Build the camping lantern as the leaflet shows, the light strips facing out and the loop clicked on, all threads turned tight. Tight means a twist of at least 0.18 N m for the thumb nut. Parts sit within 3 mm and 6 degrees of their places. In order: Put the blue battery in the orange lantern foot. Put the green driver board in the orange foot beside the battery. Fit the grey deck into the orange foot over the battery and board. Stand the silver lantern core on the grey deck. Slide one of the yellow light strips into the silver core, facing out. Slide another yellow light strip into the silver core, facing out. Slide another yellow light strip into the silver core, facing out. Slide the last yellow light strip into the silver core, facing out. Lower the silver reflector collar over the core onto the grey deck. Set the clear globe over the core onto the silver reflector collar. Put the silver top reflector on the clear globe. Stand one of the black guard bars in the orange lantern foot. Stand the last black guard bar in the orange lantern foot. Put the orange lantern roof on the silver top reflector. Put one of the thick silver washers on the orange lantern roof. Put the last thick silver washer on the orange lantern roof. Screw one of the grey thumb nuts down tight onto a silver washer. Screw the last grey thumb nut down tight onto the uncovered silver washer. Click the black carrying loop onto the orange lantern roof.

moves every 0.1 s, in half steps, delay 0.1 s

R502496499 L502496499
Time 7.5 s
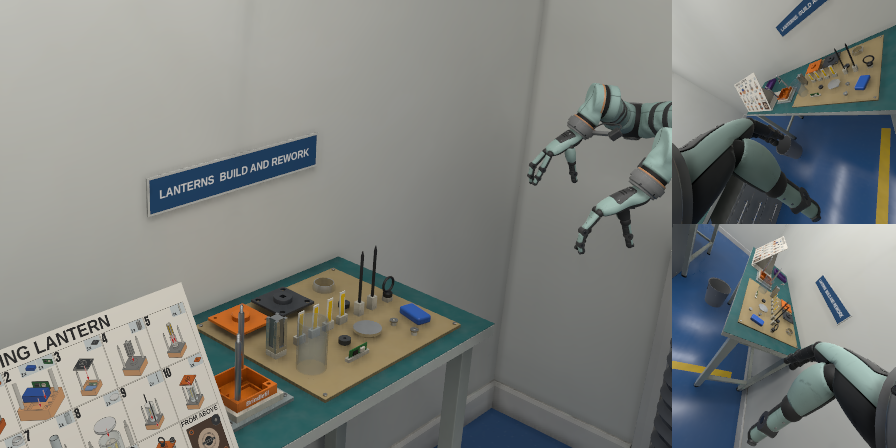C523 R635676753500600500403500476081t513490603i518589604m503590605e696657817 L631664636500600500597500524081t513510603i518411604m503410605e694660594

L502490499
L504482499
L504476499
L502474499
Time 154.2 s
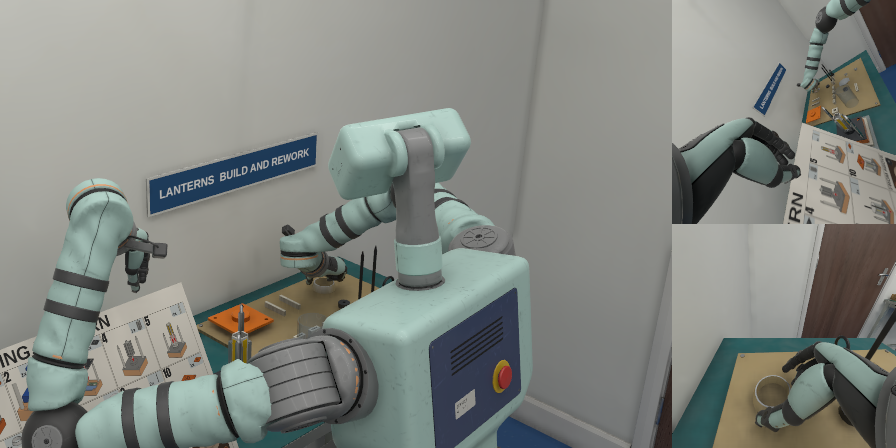C523 R508732725482579559596500529040t513504605i513575605m505537562e548656668 L436656565501599517495517402009t513471605i518450605m504450606e424680500

R503510499
R503504497499500502500
R502500496
hold
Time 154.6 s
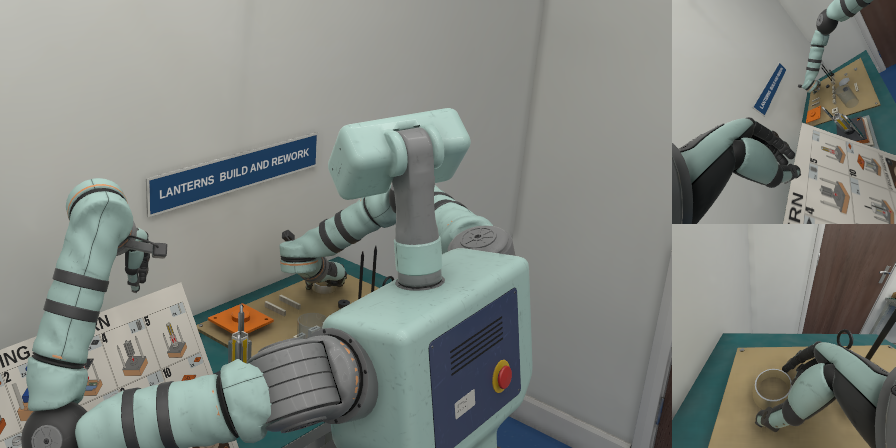C523 R508734725481579559596501530040t513504605i513575605m505537562e548657668 L436656565501599517495517402009t513471605i518450605m504450606e424680500

hold
Rt500503500i500497500
Rt500505500i500495500
Ri500495500
Rt500504500i500495500
Rt500503500i500495500
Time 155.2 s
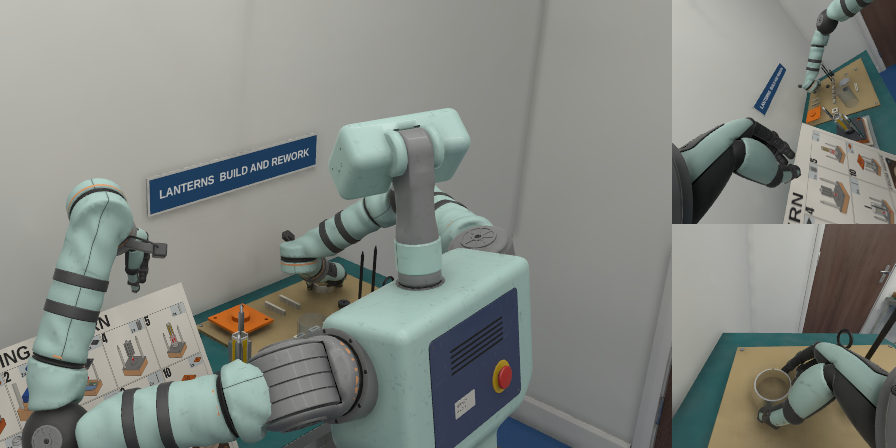C523 R508734725481579559596501530032t512508605i513569605m505537562e548657668 L436656565501599517495517402009t513471605i518450605m504450606e424680500

Rt500503500i500495500
Rt500501500i500498500
Rt500505500i500495500m500500499
Rt501510499i501491499m500500497
Rt501511499i501490499
Rt501512499i501488499m500500497
Rm500500497
Ri501488498
Rt501512499m500500497
hold
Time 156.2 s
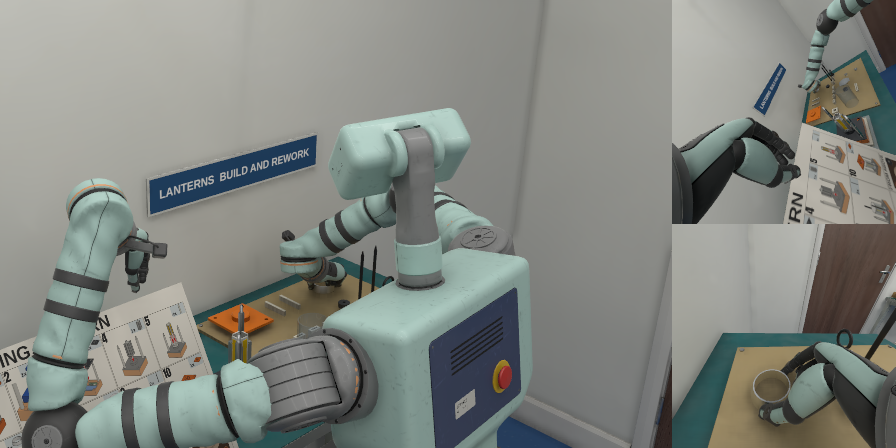C523 R508734725481579559596501530029t513510605i513566606m505537557e548657668 L436656565501599517495517402009t513471605i518450605m504450606e424680500

R503496499
R503490499m500500498
R501480498
R499468493500496500500
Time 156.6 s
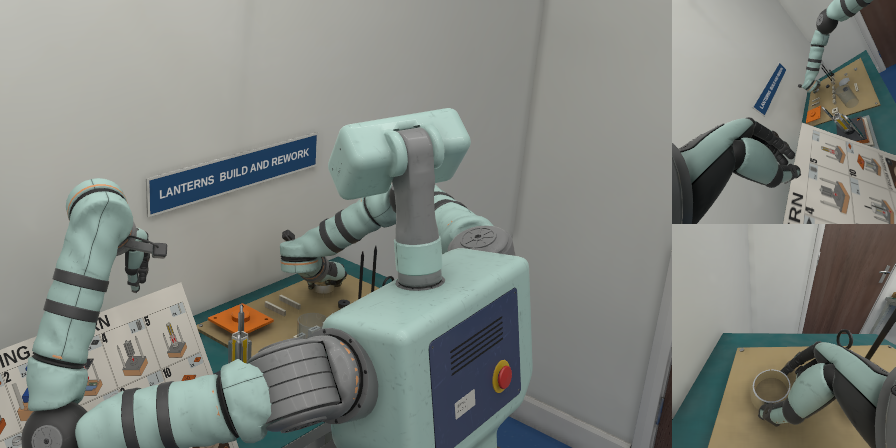C523 R508733725481579559596501530029t513510605i513566605m505537554e548656668 L436656565501599517495517402009t513471605i518450605m504450606e424680500

R497460481500490500500m500501499
R491446461500480500500
R484436441500472500500
R480436426500470500500
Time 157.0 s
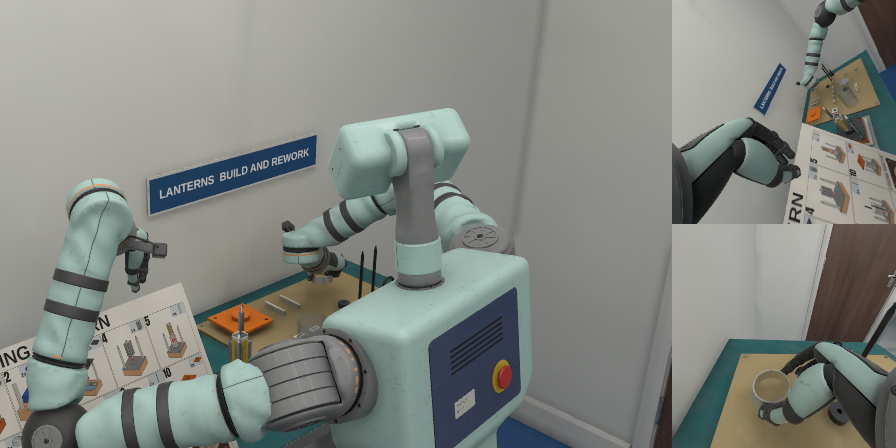C523 R506725720476579557593501538029t513510605i513566605m505538553e552649668 L436656565501599517495517402009t513471605i518450605m504450606e424680500

R476442415500468500500
R474446410500470500500
R474450410500470500500
R473452407500470500500
